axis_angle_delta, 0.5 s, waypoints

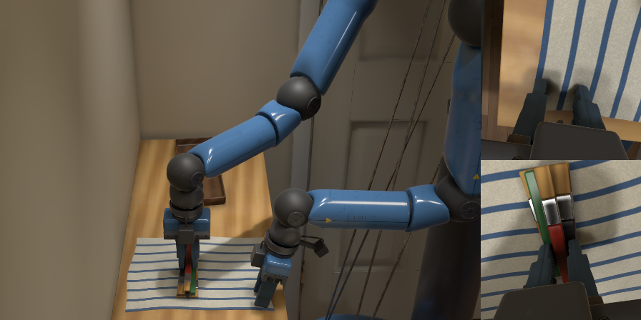R 549 27 35, 0 0 -100, 97 -23 1, 18. L 419 147 16, 24 -5 -97, -23 -97 0, 30. Base. Camera 726 1160 978, -21 -83 -52, -97 24 1

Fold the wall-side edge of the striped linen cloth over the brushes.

right position: 1.3 -1.9 3.4; rotation: 0.00 -0.21 -0.98 15.6; gripper: 2.7
left position: 1.9 -0.3 4.3; rotation: -0.23 -0.97 0.02 0.2; gripper: 3.0
base: 0.0 0.0 0.0
